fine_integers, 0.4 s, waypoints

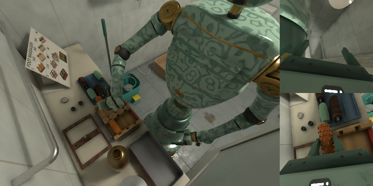R 469 -307 852, 15 -63 -76, -97 6 -23, 43. L 175 135 635, 46 -61 -64, 89 29 36, 110. Base. Camera 602 141 1606, -41 -39 -83, -75 66 6
46912,-30662,85202,17578,-20267,8690,4256,17526,13480,63499,14838,17320,-2364,11000,0,0,0

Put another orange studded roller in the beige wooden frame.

47587,-27471,83481,17502,-20367,9016,2758,17542,13479,63513,14832,17318,-2362,11000,5,4,0
